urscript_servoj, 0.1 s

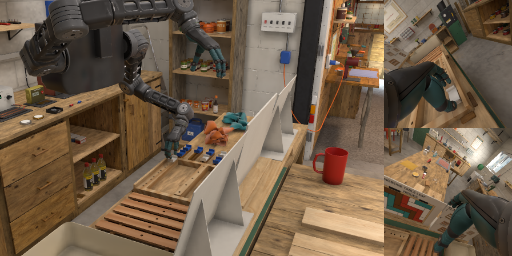R joints 121 17 -100 84 -95 77 -111, 592 9 590, 0 0 -100, 100 0 0, 96, tips 15 -12 123, 21 106 124, 4 106 125, -13 107 122. L joints -41 24 16 117 72 -75 -92, 220 290 81, 4 -10 -99, -19 98 -10, 49, tips 15 -14 124, 24 -78 125, 6 -78 125, -10 -43 57. Torso joints 604. Base. Camera 1283 -1053 866, -54 76 -35, 81 58 2
servoj([2.1097, 0.2937, -1.7520, 1.4711, -1.6535, 1.3500, -1.9458]) # right
rq_move(0) # right
set_thumb([0.015, -0.012, 0.123]) # right
set_index([0.021, 0.106, 0.124]) # right
set_middle([0.004, 0.106, 0.125]) # right
set_ring([-0.013, 0.107, 0.122]) # right
servoj([-0.7228, 0.4128, 0.2711, 2.0373, 1.2623, -1.3138, -1.6025]) # left
rq_move(124) # left
set_thumb([0.015, -0.014, 0.124]) # left
set_index([0.024, -0.078, 0.125]) # left
set_middle([0.006, -0.078, 0.125]) # left
set_ring([-0.010, -0.043, 0.057]) # left
set_torso([0.604])
set_base([0.000, 0.000, 0.0000])

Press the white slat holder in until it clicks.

servoj([-0.7214, 0.4078, 0.2485, 2.0805, 1.2358, -1.3115, -1.5539]) # left
rq_move(122) # left
set_thumb([0.014, -0.014, 0.124]) # left
set_ring([-0.010, -0.040, 0.064]) # left
